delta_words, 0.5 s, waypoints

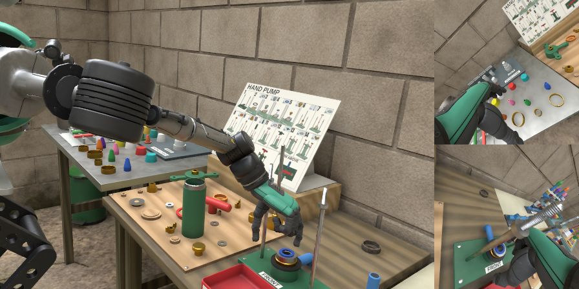R 155 408 715, 0 100 -5, 99 -1 -15, 50, tips 15 2 125, 15 90 125, 6 43 74, -10 40 66, -21 39 60. L -440 259 1294, 0 100 0, -81 0 -59, 96, tips 15 12 123, 21 -106 124, 4 -106 125, -12 -107 122, -28 -104 102. Camera 501, 2 27 96, 100 -6 0

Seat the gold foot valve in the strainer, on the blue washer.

R left 103 up 24 away 15 tipaway 1 cw 8 tipright 1 close 21t500514500i500486500m500500500r500500500l500500500 L right 0 tipaway 0
